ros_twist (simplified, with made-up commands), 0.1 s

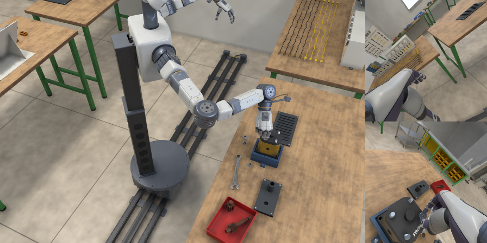R 433 -598 181, 1 0 -100, -37 -93 0, 5, tips 15 32 124, 16 59 125, 7 45 63, -10 42 56, -22 42 51. L 646 425 217, 0 0 -100, -76 65 0, 96, tips 15 10 123, 21 -103 125, 4 -104 126, -13 -104 122, -29 -103 103. Base. Camera -216 -1457 1372, 19 66 -73, 95 -30 -3

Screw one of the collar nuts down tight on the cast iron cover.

right_twist: {linear: {x: 0.000, y: 0.000, z: 0.000}, angular: {x: -0.01, y: 0.02, z: 0.75}}
right_gripper: {position: 0.006}
right_thumb: {thumb_x: 0.007, thumb_y: -0.030, thumb_z: 0.000}
right_index: {index_x: -0.001, index_y: 0.033, index_z: 0.002}
right_middle: {middle_x: 0.000, middle_y: 0.000, middle_z: 0.000}
right_ring: {ring_x: 0.000, ring_y: 0.000, ring_z: 0.000}
right_little: {little_x: 0.000, little_y: 0.000, little_z: 0.000}
left_twist: {linear: {x: 0.000, y: 0.000, z: 0.000}, angular: {x: 0.00, y: 0.00, z: 0.00}}
left_gripper: {position: 0.096}
left_thumb: {thumb_x: 0.000, thumb_y: 0.000, thumb_z: 0.000}
left_index: {index_x: 0.000, index_y: 0.000, index_z: 0.000}
left_middle: {middle_x: 0.000, middle_y: 0.000, middle_z: 0.000}
left_ring: {ring_x: 0.000, ring_y: 0.000, ring_z: 0.000}
left_little: {little_x: 0.000, little_y: 0.000, little_z: 0.000}
cmd_vel: {linear: {x: 0.000, y: 0.000}, angular: {z: 0.00}}
